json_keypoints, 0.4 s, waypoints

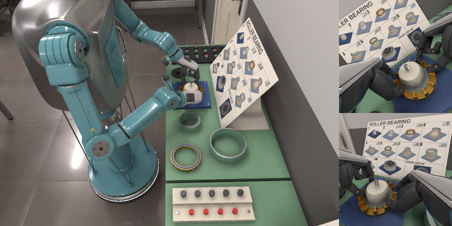R 430 -52 887, 1 65 -76, 100 0 2, 15, tips 17 26 124, 16 67 125, 7 45 62. L 430 43 888, 2 -18 -98, -100 -1 -2, 14, tips 15 -26 123, 15 -66 125, 7 -45 62. Base. Camera 357 -808 1637, -3 67 -75, 100 0 -4
{"right": {"points": [428.8, -130.8, 978.2, 412.5, -52.5, 887.0, 447.7, -52.4, 887.6], "thumb": [16.9, 25.8, 124.0], "index": [15.6, 67.2, 125.5], "middle": [6.6, 45.0, 62.5]}, "left": {"points": [428.2, 64.6, 1006.3, 413.1, 42.7, 888.0, 447.4, 43.0, 888.6], "thumb": [15.4, -26.3, 123.4], "index": [15.2, -66.3, 125.4], "middle": [6.6, -44.8, 62.4]}, "base": [0.0, 0.0, 0.000]}

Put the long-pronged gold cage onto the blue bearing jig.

{"right": {"points": [428.2, -131.3, 997.3, 408.5, -53.1, 906.0, 450.3, -52.9, 906.7], "thumb": [15.9, 21.4, 124.4], "index": [15.6, 69.7, 125.5], "middle": [6.6, 45.0, 62.9]}, "left": {"points": [427.8, 65.9, 1025.4, 409.2, 44.0, 907.1, 450.6, 44.3, 907.7], "thumb": [14.5, -20.6, 124.2], "index": [14.9, -70.3, 125.1], "middle": [6.6, -44.8, 62.3]}}
